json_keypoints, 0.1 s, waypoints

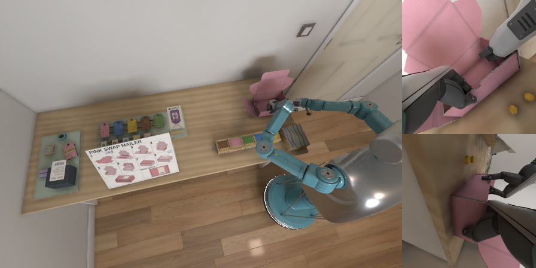R 675 10 39, 80 -9 -59, 13 99 3, 14, tips 15 44 123, 21 74 125, 4 71 125. L 611 159 51, -7 0 -100, -99 12 7, 0, tips 15 -39 124, 20 -51 125, 4 -52 125. Base. Camera 136 857 1151, 38 -15 -91, -32 -95 2
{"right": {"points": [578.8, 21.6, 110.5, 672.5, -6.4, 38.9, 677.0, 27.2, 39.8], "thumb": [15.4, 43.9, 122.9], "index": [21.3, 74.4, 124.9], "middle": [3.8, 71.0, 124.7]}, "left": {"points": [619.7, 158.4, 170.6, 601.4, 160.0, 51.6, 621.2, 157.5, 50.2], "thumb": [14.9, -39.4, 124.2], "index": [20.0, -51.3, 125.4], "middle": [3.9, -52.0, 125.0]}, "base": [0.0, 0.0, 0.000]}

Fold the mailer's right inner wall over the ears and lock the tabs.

{"right": {"points": [583.3, 22.8, 114.8, 670.3, -3.0, 34.8, 674.5, 27.5, 35.5], "thumb": [15.4, 42.9, 122.9], "index": [21.3, 75.4, 124.9], "middle": [3.8, 72.0, 124.7]}, "left": {"points": [619.1, 159.2, 168.6, 601.6, 161.3, 49.5, 621.4, 158.8, 48.2], "thumb": [18.2, -67.4, 111.2], "index": [19.5, -34.3, 117.4], "middle": [4.2, -45.0, 120.9]}, "base": [0.1, -0.1, 0.001]}
